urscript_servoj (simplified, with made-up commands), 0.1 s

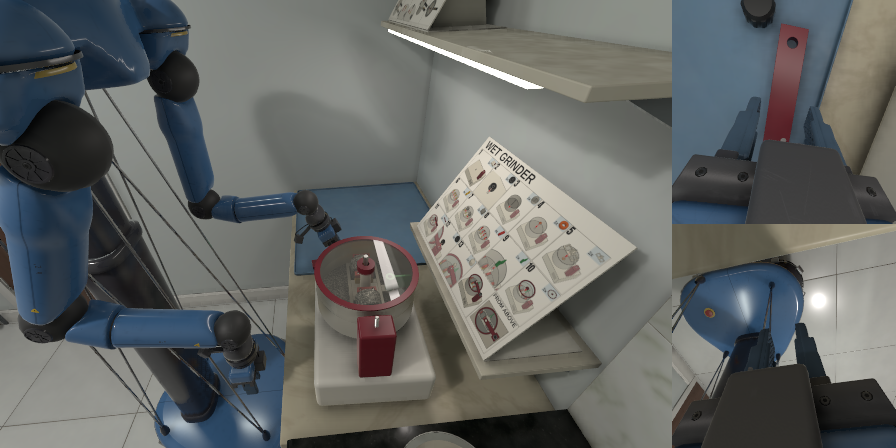R joints 0 -36 116 0 -80 0, 204 -217 -16, -1 0 -100, 0 -100 0, 26. L joints -10 -11 109 -7 -74 17, 462 173 63, 43 4 -90, 11 -99 1, 50. Torso joints 731. Base. Camera 409 -620 758, 4 80 -59, 100 -8 -4
right: servoj([0.0043, -0.6210, 2.0166, -0.0012, -1.4007, -0.0029])
right: rq_move(186)
left: servoj([-0.1780, -0.1838, 1.9088, -0.1225, -1.2900, 0.2965])
left: rq_move(119)
set_torso([0.731])
set_base([0.000, 0.000, 0.0000])

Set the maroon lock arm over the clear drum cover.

left: servoj([-0.1891, -0.1873, 1.8421, -0.1383, -1.2235, 0.3165])
set_base([0.000, 0.000, -0.0002])
